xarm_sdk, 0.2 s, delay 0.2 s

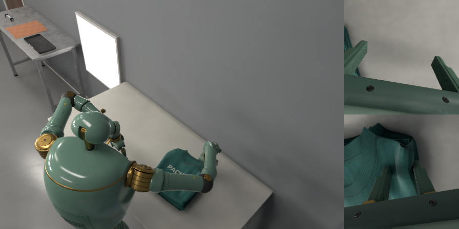R 481 -476 85, 1 0 -100, -30 -95 0, 37. L 331 41 209, 10 -5 -99, 47 88 0, 109. Base. Camera -574 -545 1496, 70 21 -68, 33 -94 5
right.set_servo_cartesian([481.2, -475.6, 85.4, 180.0, -0.4, -17.7])
right.set_gripper_position(283)
left.set_servo_cartesian([330.7, 41.1, 208.6, 179.7, 6.3, 151.9])
left.set_gripper_position(842)
base.move(0.0, 0.0, 0.0)

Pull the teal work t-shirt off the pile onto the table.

right.set_servo_cartesian([483.3, -470.3, 85.3, 180.0, -0.3, -17.6])
right.set_gripper_position(221)
left.set_servo_cartesian([330.8, 41.2, 208.6, 179.7, 6.3, 151.9])
